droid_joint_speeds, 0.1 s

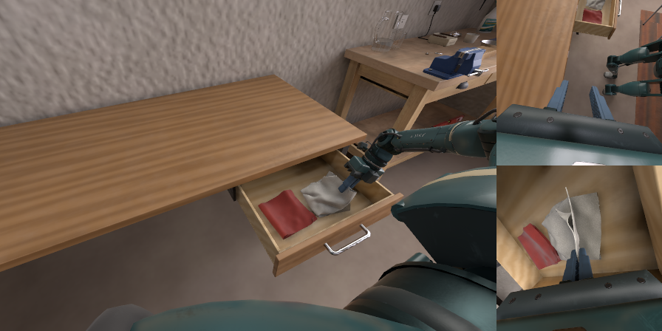R joints 74 76 -118 59 -37 58 -25, 372 -558 741, 14 41 -90, -28 -86 -43, 3. L joints 101 62 -85 96 -57 82 -58, 464 223 1086, 3 -56 -83, -99 7 -9, 41. Torso joints 370. Base. Head -29 43. Camera 102 -40 1303, 64 -35 -68, -48 -88 0

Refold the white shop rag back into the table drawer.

[-0.08, -0.01, -0.03, 0.01, -0.05, -0.17, 0.02, 0.96, 0.00, 0.00, 0.00, 0.01, 0.00, 0.00, 0.00, 0.63, 0.000, 0.000, 0.000, 0.00, 0.00, 0.00]
